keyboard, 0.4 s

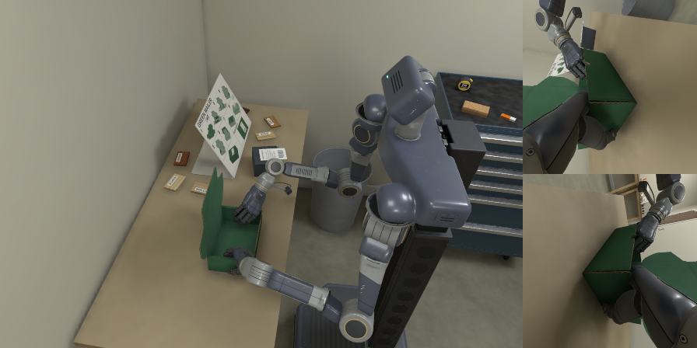R -48 1218 1073, -60 80 2, -9 -4 -100, 10, tips 13 35 123, 20 60 124, 4 61 124, -13 62 121, -27 61 110. L -73 1218 845, -59 80 11, -14 4 -99, 10, tips 11 -35 124, 20 -59 124, 4 -61 124, -12 -61 121, -28 -61 110. Base. Camera 1241, 1 68 74, 100 -2 0

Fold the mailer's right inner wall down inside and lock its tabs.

R> d4 r36 k1 l9 z30 thumb 2 -16 1 index 0 12 1 middle 0 12 1 ring 0 12 1 little 0 13 0 L> d4 r37 s1 k1 l9 z31 thumb 3 15 0 index 0 -13 1 middle 0 -12 1 ring 0 -12 0 little 0 -13 0
